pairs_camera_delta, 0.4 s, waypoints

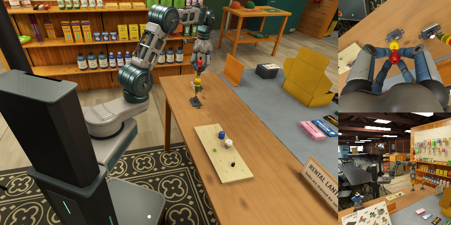R 174 -256 1136, -2 80 61, 87 -28 40, 27, tips 0 -24 157, 24 0 157, 0 22 157, -23 0 157. Base. Camera 1505, 2 -80 -60

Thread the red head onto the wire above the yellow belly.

position x=+0 y=+12 z=+9 rotation rx=+0.0 ry=+0.0 rz=+0.0 grip=-15 thumb thumb_x=+0 thumb_y=+4 thumb_z=-1 index index_x=-6 index_y=+0 index_z=-3 middle middle_x=+0 middle_y=-7 middle_z=-3 ring ring_x=+7 ring_y=+0 ring_z=-3
